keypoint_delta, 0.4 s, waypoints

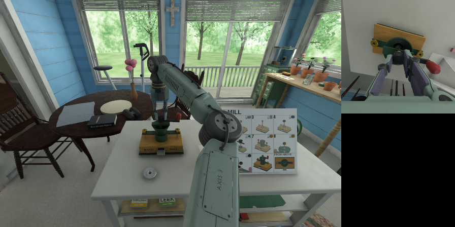R -51 344 581, 0 100 0, 96 0 27, 27. Base. Camera 551, 0 50 87, 100 0 0

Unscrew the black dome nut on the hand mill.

R501501501485500496514500504
